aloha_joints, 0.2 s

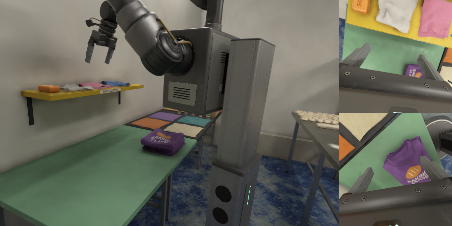R joints 107 37 -116 130 -70 0 96, 411 -251 214, 0 0 -100, -99 11 -1, 110. L joints 146 26 -119 122 -70 20 16, 486 224 475, 36 11 -93, 29 -96 0, 110. Torso joints 777. Base. Camera -348 716 467, 62 -75 -23, -76 -64 6
[2.556, 0.462, -2.075, 2.132, -1.223, 0.357, 0.273, 1.00, 1.868, 0.652, -2.030, 2.275, -1.213, 0.001, 1.683, 1.00, 0.777, 0.000, 0.000, 0.000]

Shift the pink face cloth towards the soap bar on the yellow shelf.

done
